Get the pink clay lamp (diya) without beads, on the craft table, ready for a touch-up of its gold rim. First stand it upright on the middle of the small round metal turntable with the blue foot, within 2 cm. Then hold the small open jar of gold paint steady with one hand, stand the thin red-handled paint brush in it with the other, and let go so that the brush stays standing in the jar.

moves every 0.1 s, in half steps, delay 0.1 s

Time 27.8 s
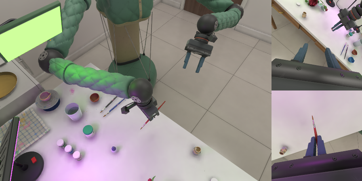C553 R509677344520598502446509584006e389642407 L555651389467562429406476523052e647658524

R583476452518512467500 L512532395493498490500e455518435
R583478454518512467500 L512532397493498490500
R581478454518512467500 L512530397493496490500
R581478454518510467500 L510530397493496492500
R581476452520510466500 L508532397493496490500
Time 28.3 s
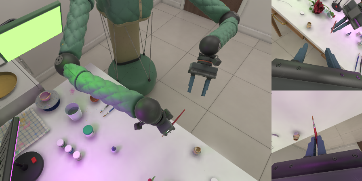C553 R530672331548586515457509590006e407646405 L558660362473561425404485522052e637661508

R581476452520510466500 L508534397493496490500
R581476452518512467500 L506538399493496490500
R579476454518512469500 L503542402493496490500
R569476461516510473500 L497550408493496490500e429516437
R560478465512508475500 L493556414495496492500
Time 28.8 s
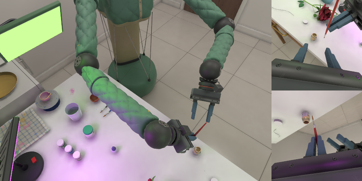C553 R551667318572566523467503594006e431646405 L559671335480559422402494520052e625661492

R540486477509506481500 L490554427495496492500
R525488488505504490500 L489544439495496492500
R510490495502504496500 L493532458496498494500
L494518474
L499504490
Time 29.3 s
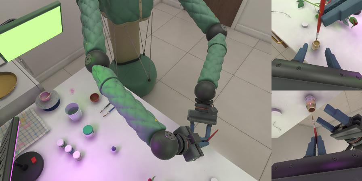C553 R559664312580555524471500596006e444642406 L558684318485558420402500518052e611663481

L498498498
R498496504
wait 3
L500494504
hold
L498494504
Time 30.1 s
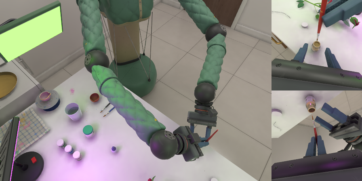C553 R558664312580555523472500596006e444642406 L557684318485558420402500518052e610663480

hold
hold
hold
L498506494
L497518484
L494528474e468494472
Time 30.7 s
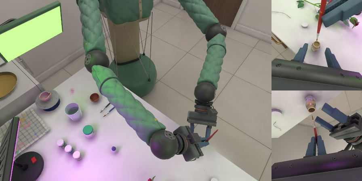C553 R559664312580555523472500596006e444642406 L557684317485558420402500518052e609663480

L494532470498498498500e469482468
L494528474e468484468
L496524480
L499512490
L498502498
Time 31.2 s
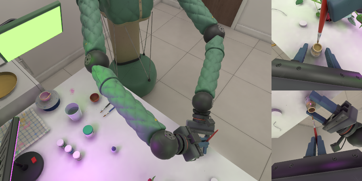C553 R559664312580555523472500596006e444642406 L556693310486557419401501517052e605661475

hold
L498498504500500500474
hold
hold
L500496502
hold
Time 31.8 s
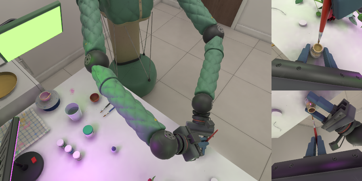C553 R558664312580555523472500596006e444642406 L556693310486557419401501517030e604661475

hold
R498496504 L498496502500500500496
R496504506
R494514506498498500500
R494524504 L500498504
R496526504498498502500
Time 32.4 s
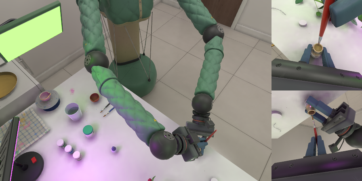C553 R558667313580556524471501596006e443643406 L556693310486557419401501517030e604661475

R500528504497500508500
R504526506495500516500
R506526506494500523500
R509522507494500523500
R506514506493502519500
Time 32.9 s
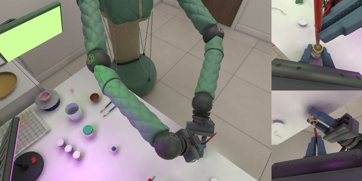C553 R559675313572566522470501595006e446642406 L556693310486557419401501517030e604661475

R502510506495502514500
R498504504
hold
hold
hold
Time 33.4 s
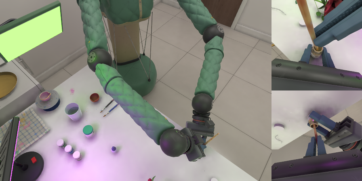C553 R560677313567572520471501596006e448641406 L556693310486557419401501517030e604661475

R498494504500500500530
hold
hold
hold
hold
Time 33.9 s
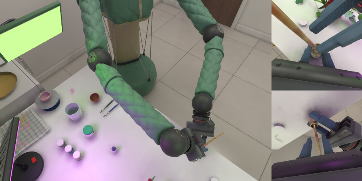C553 R560677313567572520471501596036e448640406 L556693310486557419401501517030e604661475

hold
hold
R488494501
R476492496
R457488489
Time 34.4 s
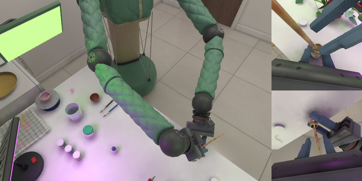C553 R558677313567572520471501596036e447640406 L556693310486557419401501517030e604661475

R445484486500500500524 L498498502500500500532
R435482485
R431478483
R429476483
R428474481 L500494504
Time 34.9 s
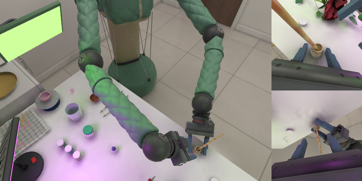C553 R543674308567572520471501596060e437640404 L556694310486557419401501517062e604661475

R445480488 L501486512
R463484495 L504478524
R484490499 L507468536
L509460545
L508452554
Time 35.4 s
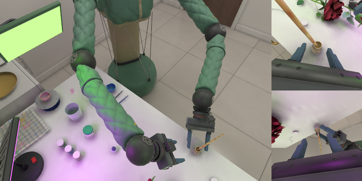C553 R533670305567572520471501596060e429639403 L557689315487557419401501517062e608661478

L511448561
L509442566
R500496504 L511440567
L508452552
L507468536
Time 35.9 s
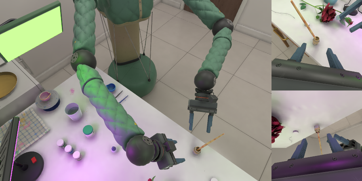C553 R533670305567572520471501596060e429639403 L559676330487557419401501517062e620659487

L501484516
R498498502
L498496502
hold
R498494504
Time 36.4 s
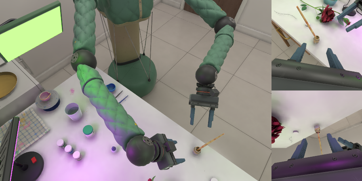C553 R533671305567572520471501596060e429639403 L560673333486557419401501517062e624658490

L500496502
R498494504
hold
R500494504
hold
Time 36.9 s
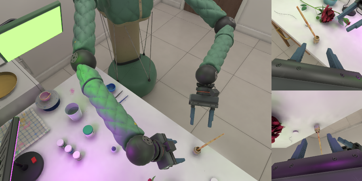C553 R533670305567572520471501596060e429639403 L560673333486557419401501517062e624657490

hold
R498496504
hold
hold
hold
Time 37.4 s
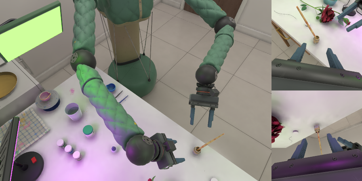C553 R533670305567572520471501596060e429639403 L560673333486557419401501517062e624657490

hold
hold
hold
hold
hold
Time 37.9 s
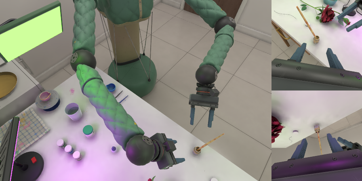C553 R533670305567572520471501596060e429639403 L560673333486557419401501517062e624657490

hold
hold
hold
hold
hold
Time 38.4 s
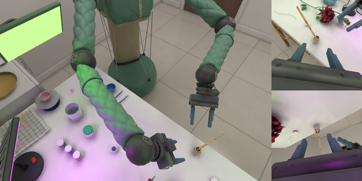C553 R533670305567572520471501596060e429639403 L560673333486557419401501517062e624657490

done
